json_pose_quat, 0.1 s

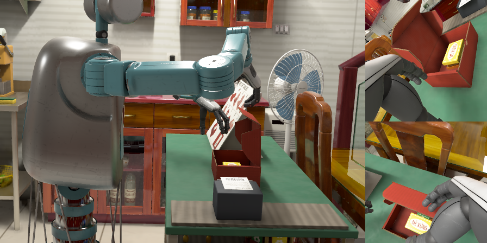R 519 -45 285, -28 58 -77, 87 -18 -46, 60, tips 15 9 124, 21 83 125, 4 84 125. L 508 188 121, 10 -18 -98, -53 82 -20, 90, tips 15 6 124, 21 -100 125, 4 -99 125. Base. Camera -10 -1625 510, 21 96 -19, 98 -21 4
{"right": {"position": [0.519, -0.045, 0.285], "rotation": [0.337, -0.766, -0.545, -0.054], "gripper": 0.060, "thumb": [0.015, 0.009, 0.124], "index": [0.021, 0.083, 0.125], "middle": [0.004, 0.084, 0.125]}, "left": {"position": [0.508, 0.188, 0.121], "rotation": [0.021, -0.282, 0.954, -0.100], "gripper": 0.090, "thumb": [0.015, 0.006, 0.124], "index": [0.021, -0.100, 0.125], "middle": [0.004, -0.099, 0.125]}, "base": [0.000, 0.000, 0.000]}

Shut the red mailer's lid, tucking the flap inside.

{"right": {"position": [0.563, -0.055, 0.269], "rotation": [0.416, -0.762, -0.495, -0.039], "gripper": 0.054, "thumb": [0.015, 0.013, 0.124], "index": [0.021, 0.081, 0.125], "middle": [0.004, 0.081, 0.125]}, "left": {"position": [0.526, 0.174, 0.128], "rotation": [0.031, -0.255, 0.955, -0.151], "gripper": 0.091, "middle": [0.004, -0.100, 0.125]}}
